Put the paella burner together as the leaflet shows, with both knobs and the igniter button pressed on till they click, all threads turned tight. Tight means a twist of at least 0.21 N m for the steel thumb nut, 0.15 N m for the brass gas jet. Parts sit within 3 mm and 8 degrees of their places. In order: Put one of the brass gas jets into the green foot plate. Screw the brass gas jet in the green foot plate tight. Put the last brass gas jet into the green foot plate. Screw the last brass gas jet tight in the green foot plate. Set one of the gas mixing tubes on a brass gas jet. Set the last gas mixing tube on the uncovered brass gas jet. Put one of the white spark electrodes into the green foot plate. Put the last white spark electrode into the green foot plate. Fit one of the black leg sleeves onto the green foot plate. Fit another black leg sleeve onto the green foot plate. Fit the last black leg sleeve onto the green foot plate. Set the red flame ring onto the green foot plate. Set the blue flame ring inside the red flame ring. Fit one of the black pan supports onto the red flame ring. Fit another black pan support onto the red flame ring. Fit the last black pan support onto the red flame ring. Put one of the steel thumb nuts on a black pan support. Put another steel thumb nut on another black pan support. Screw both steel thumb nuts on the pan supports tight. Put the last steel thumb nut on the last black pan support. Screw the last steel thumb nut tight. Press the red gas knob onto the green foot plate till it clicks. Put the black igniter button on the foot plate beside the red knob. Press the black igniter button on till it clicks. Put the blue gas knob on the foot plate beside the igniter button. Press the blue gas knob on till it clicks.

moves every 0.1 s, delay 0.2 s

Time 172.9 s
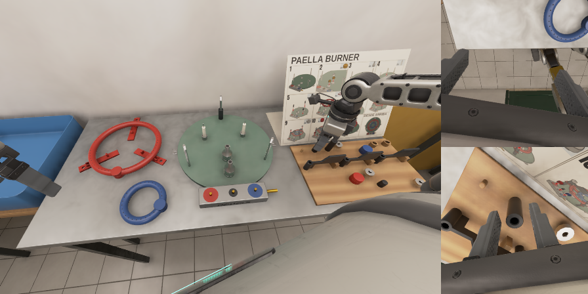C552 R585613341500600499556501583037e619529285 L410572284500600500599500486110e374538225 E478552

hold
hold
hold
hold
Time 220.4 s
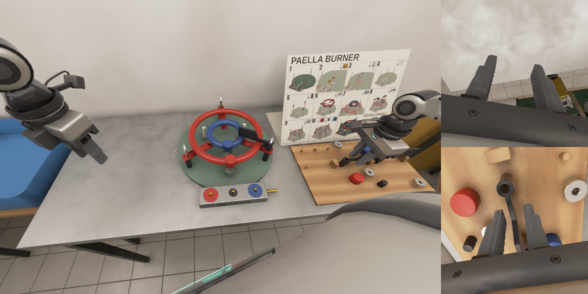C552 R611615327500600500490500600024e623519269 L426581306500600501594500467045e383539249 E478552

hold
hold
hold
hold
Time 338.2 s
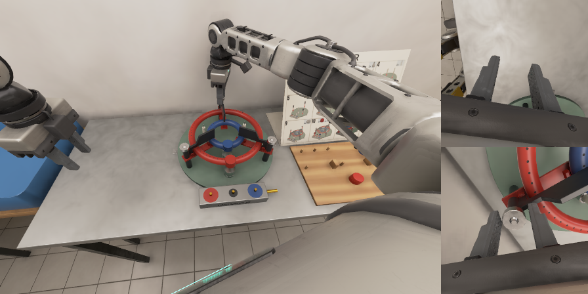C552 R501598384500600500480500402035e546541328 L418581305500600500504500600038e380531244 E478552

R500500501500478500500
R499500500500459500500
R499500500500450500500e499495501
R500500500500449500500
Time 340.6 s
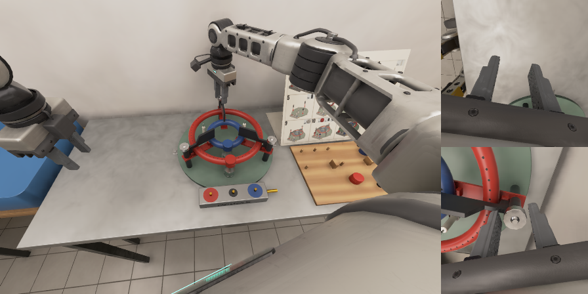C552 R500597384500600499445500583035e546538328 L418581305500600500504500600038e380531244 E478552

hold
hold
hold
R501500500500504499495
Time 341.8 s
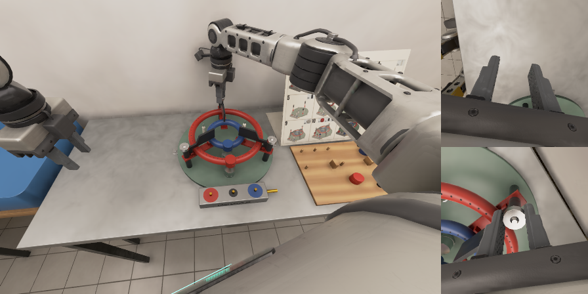C552 R501597384500600500558500582025e546539328 L418581305500600500504500600038e380531244 E478552

R501500499500552500500
R501500499500551500500e501498501
R501500499499551500500
R501500499499552500500
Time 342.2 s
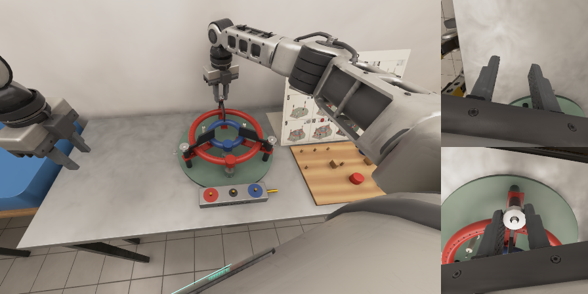C552 R501598384500600500596500526025e546539328 L418581305500600500504500600038e380531244 E478552

R500500499499552500500
R500500499500552499500
R500500499500552499500
R500500499500552500500e500500501
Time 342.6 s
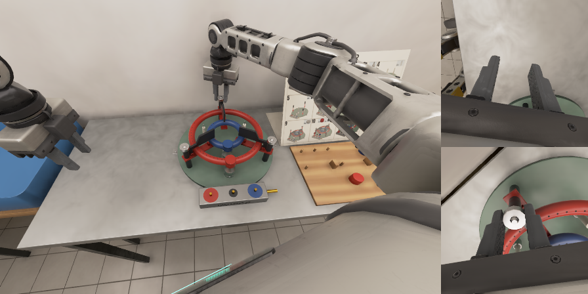C552 R501598384500600500587500450025e546540328 L418582305500600500504500600038e380531244 E478552

R500500499500552500500
R500500499499551500500
R500500499500551500500
R500500499500548500510e500500501
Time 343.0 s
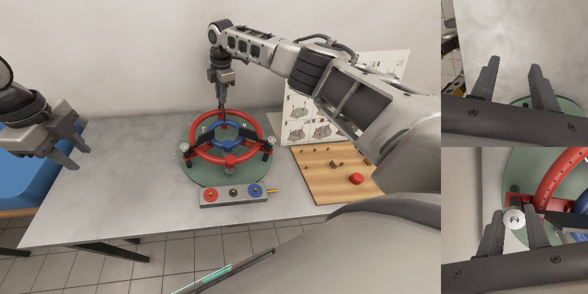C552 R501598384500600500526500404025e545541328 L418582305500600500504500600038e380531244 E478552

R500500499500530500500
R500500500500511500500
hold
R500500500500496500500
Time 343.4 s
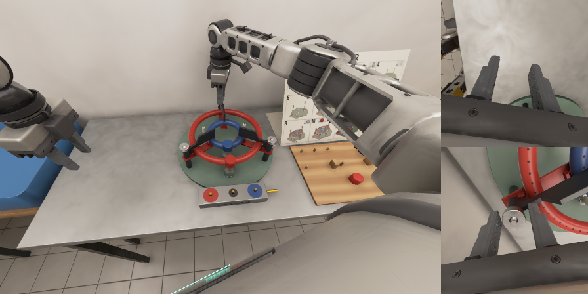C552 R501598384500600500480500402035e546541328 L418581305500600500504500600038e380531244 E478552

R500500500500478500500
R500500500500459500500
R500500500500450500500
R500500500500448500500
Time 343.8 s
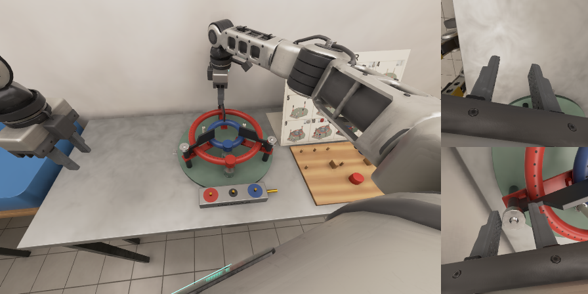C552 R501598384500600499512499401035e545541328 L418582305500600500504500600038e380531244 E478552

R500500500500448500500e500496501
R500500500500448500500
R500499500500448501500
R500500500500449501500
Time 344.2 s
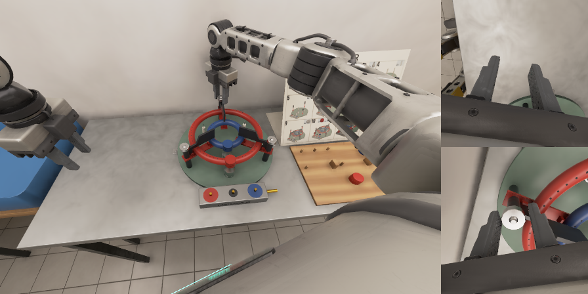C552 R501598384500600500585500447035e546540328 L418582305500600500504500600038e380531244 E478552

R500500500500449500500
R500500501500448500500
R500500501500448500500e498497501
R500500500500448500500
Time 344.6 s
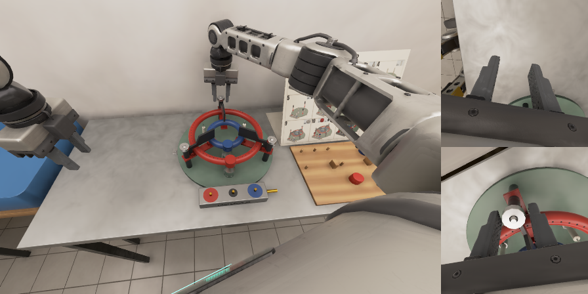C552 R501598384500600500599500512035e546540328 L418581305500600500504500600038e380531244 E478552

R500500500500449500500
R500500500500449500500
R500500500500448500500e499497501
R500500499500451500500
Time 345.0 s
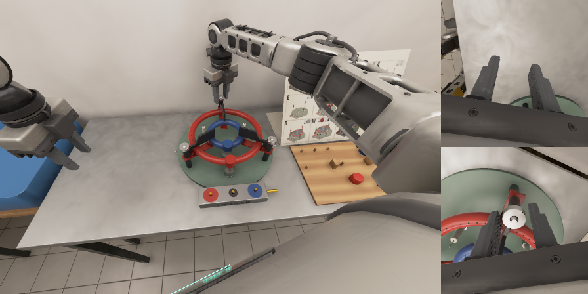C552 R501598384500600500554500584035e546539328 L418581305500600500504500600038e380531244 E478552

R500500500500470500500
R500500500500490500500
hold
R500500500500500500480
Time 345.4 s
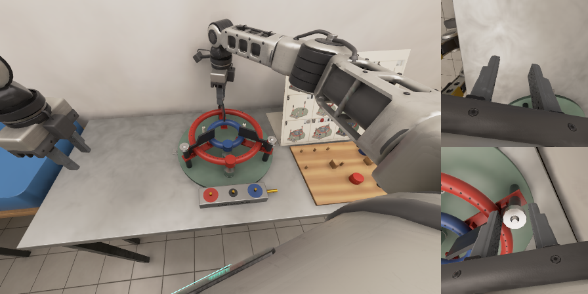C552 R501598384500600500520500598035e546539328 L418581305500600500504500600038e380531244 E478552

hold
hold
hold
R500500499500504500500
R500500499500520500500
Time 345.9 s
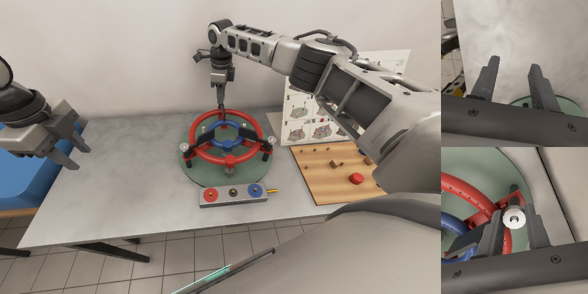C552 R501598384500600500519500598026e546539328 L418581305500600500504500600038e380531244 E478552

R500500499500537500500
R500500500500544500500
R500500500500542500500e499497501
R500500500500527500500
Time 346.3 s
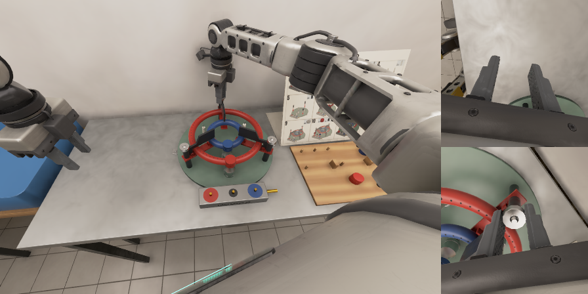C552 R501598384500600500554500584026e546540328 L418581305500600500504500600038e380531244 E478552

hold
hold
hold
R500500500500511500500
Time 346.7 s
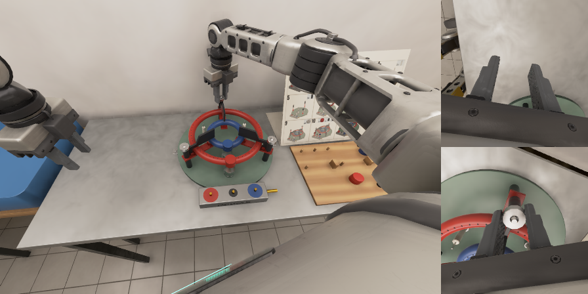C552 R501598384500600500578500562026e546539328 L418581305500600500504500600038e380531244 E478552

R500500500500523500500
R500500500500527500500
R500500500500526500500
R500500500500526500500
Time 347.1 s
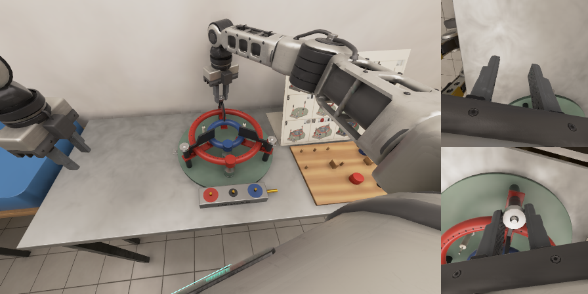C552 R501598384500600500590500544026e546539328 L418581305500600500504500600038e380531244 E478552

R500500500500527500500
R500500500500527500500
R500500500500527500500
R500500500500527500500
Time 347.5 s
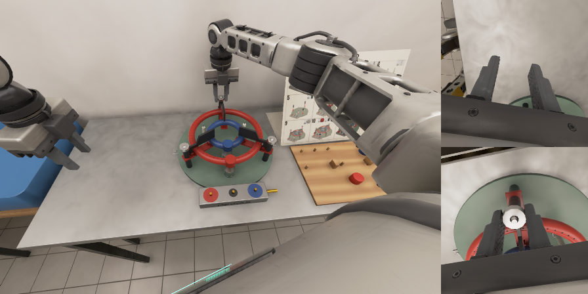C552 R501598384500600500600500505026e546540328 L418581305500600500504500600038e380531244 E478552

R500500500500526500500
R501500500500526500500
R501500500500527500500
R501500500500527500500e500497501
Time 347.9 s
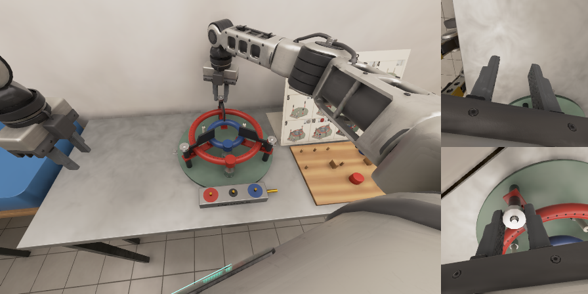C552 R500598384500600500594500465026e546540328 L418581305500600500504500600038e380531244 E478552

R501500500500527500500
R501500500500527500500
R500500500500495500500
hold
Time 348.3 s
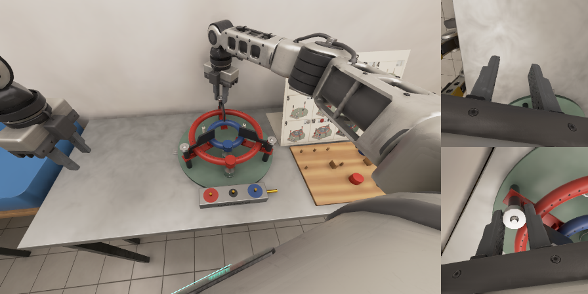C552 R500598384500600500569500428027e546540328 L418582305500600500504500600038e380531244 E478552

L500499500
hold
hold
R500500499500509500500
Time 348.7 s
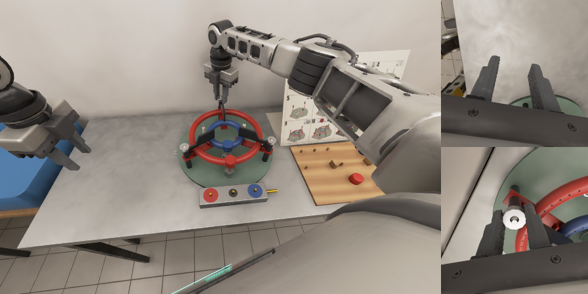C552 R500598384500600500579500438026e546540328 L418582305500600500504500600038e380531244 E478552

R500500499500518500500
R500500500500522500500
R501500500500522500500
R501500500500522500500
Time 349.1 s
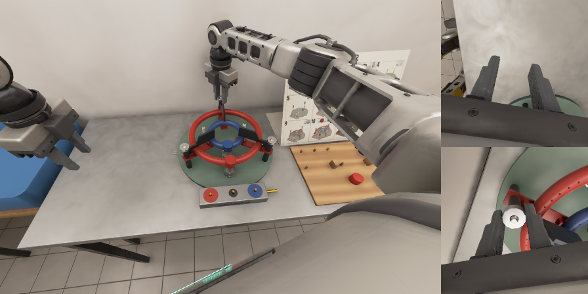C552 R500598384500600500565500424027e546541328 L418582305500600500504500600038e380531244 E478552

R501500500500520500500
R501500500500513500500
hold
hold
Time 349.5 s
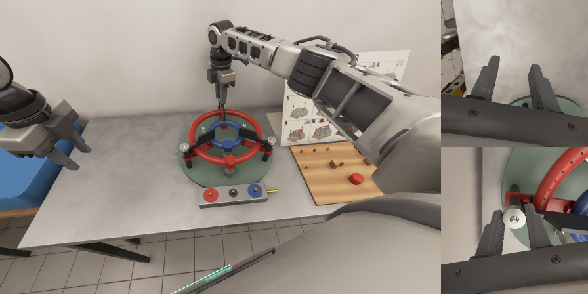C552 R500598384500600500543500409027e546541328 L418582305500600500504500600038e380531244 E478552

R500500500500500500511
hold
hold
hold
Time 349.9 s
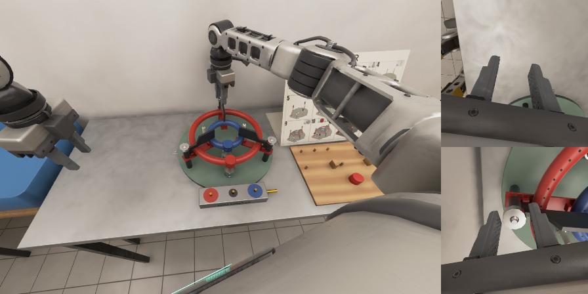C552 R500598384500600500542500409038e546541328 L418582305500600500504500600038e380531244 E478552

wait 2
R500490499
R501481499500500500514e503488503
R508476498
R516477494
R529486488
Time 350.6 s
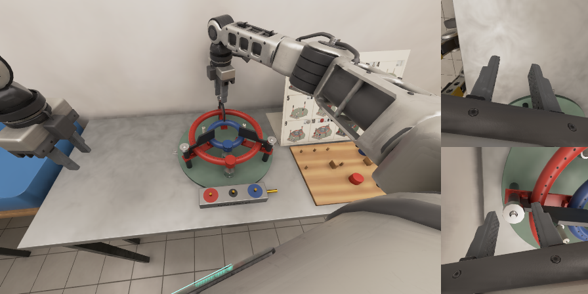C552 R501593384500600500542500409052e549538328 L418582305500600500504500600038e380531244 E478552

R540496483
R549505477499500500500
R553511472
R554513469e560503476
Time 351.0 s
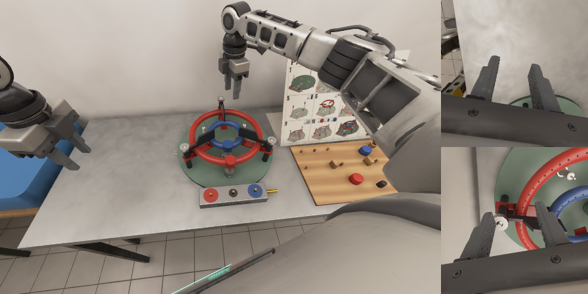C552 R515588378500600501542501409052e570539326 L418582305500600500504500600038e380531244 E478552

R553513467e556499472
R551513465e553496467
R550514464 L500500500
R550513463
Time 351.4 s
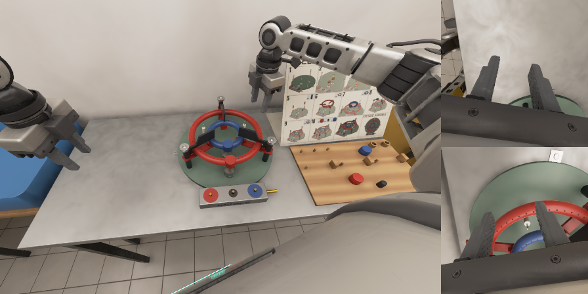C552 R539593364500600501542501409052e595539313 L418582305500600500504500600038e380531244 E478552

R549513462
R548512461
R548512461
R549513461
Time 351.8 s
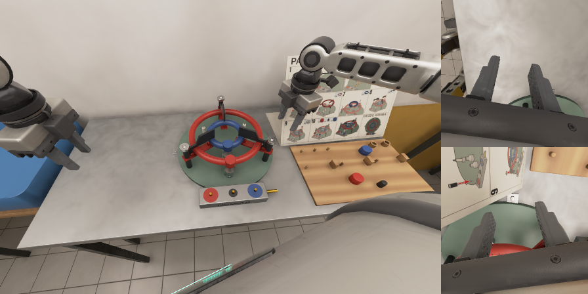C552 R563600345500600500542500409052e613534294 L418581305500600500504500600038e380531244 E478552

R549513461
R548512461
R548513462e509476455
R548514463e505479459
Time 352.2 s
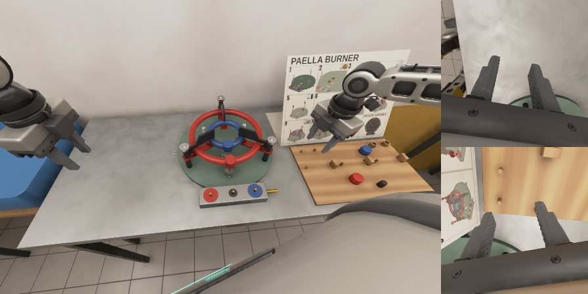C552 R585605328500600500542500409052e622523273 L418582305500600500504500600038e380531244 E478552

R545513466e502482464
R536513474
R523512484
R512507493
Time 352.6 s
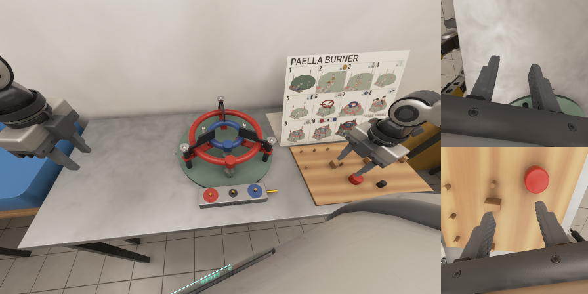C552 R603612313499600500542500409052e623515258 L418582305500600500504500600038e380531245 E478552

R504502498
R500500500
hold
hold
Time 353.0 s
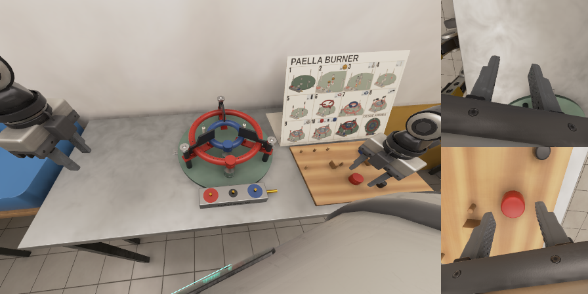C552 R607613311500600500542500409052e623515256 L418582305500600500504500600038e380531244 E478552

hold
hold
R499500501
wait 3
R502510500
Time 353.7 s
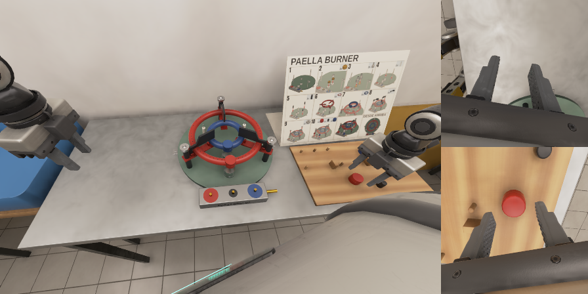C552 R606613311500600500542500409052e623515257 L418582305500600500504500600038e380531244 E478552

R503519501
R502517501500500499500
R501510501
R501504500
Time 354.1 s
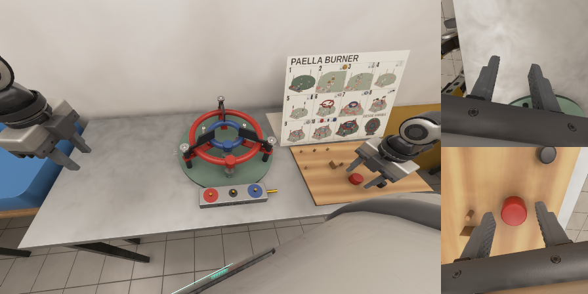C552 R607620312501600500542500409052e624517260 L418582305500600500504500600038e380531244 E478552

hold
hold
R500500500500500500461
hold
hold
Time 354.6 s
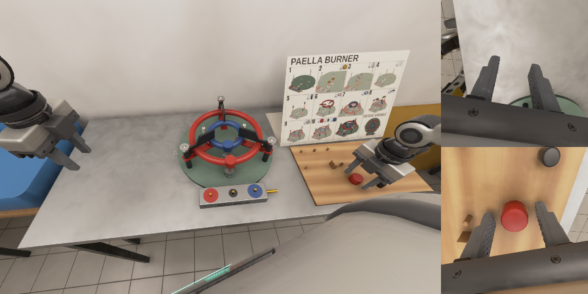C552 R607620312501600500542500409052e624517261 L418582305500600500504500600038e380531244 E478552

hold
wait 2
R498492500500499500500
R495485500500498500500
R488484500500494500500
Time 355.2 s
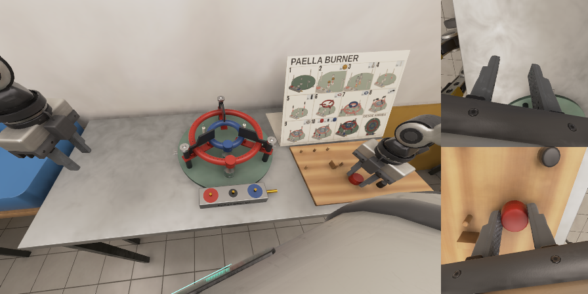C552 R607620312501600500542500409033e624516260 L418582305500600500504500600038e380531244 E478552

R478485501500488500500
R463488501500479500500
R450492500500471500500
R443494500500468500500e500515522
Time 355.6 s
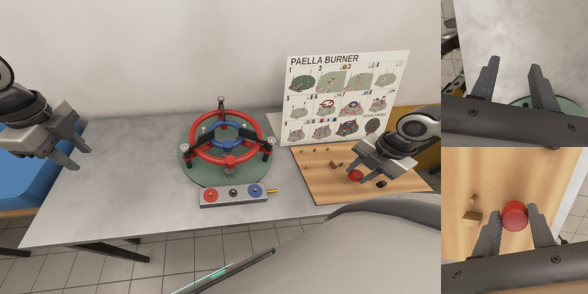C552 R600613312501600500554500416033e623515260 L418582305500600500504500600038e380531244 E478552

R440495499499467501500
R440496498500466501500
R440496496500466500500
R440496494500466500500
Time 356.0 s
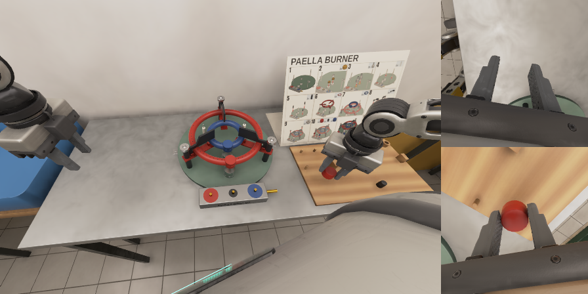C552 R574610312500600500588500452033e622523273 L418582305500600500504500600038e380531244 E478552

R440496494500466500500
R440496493500466500500
R440496492500466501500
R440497490499467501500e453530550
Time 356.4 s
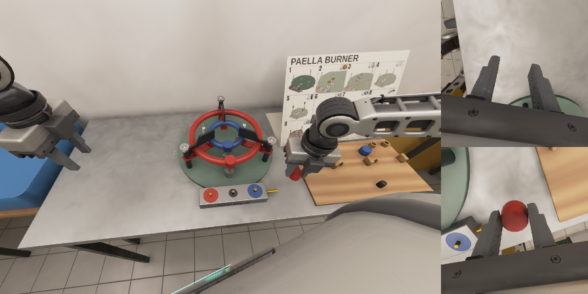C552 R548608310501600501600499503033e613537294 L418582305500600500504500600038e380531244 E478552

R441498489500467500500e445525548
R441500488500466500500
R441501486500466501500
R442502486500467501500
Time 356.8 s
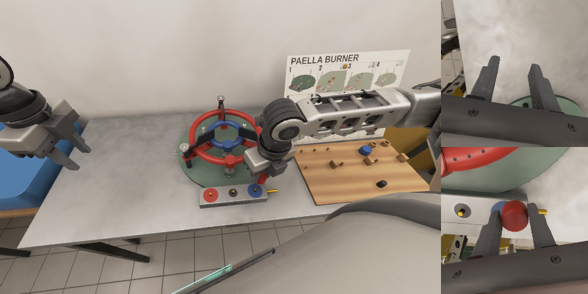C552 R522607305500600501585499552033e590549315 L418582305500600500504500600038e380531244 E478552

R446503486500469500500
R459505488500476500500
R473506491500485501500
R488505496500493501500
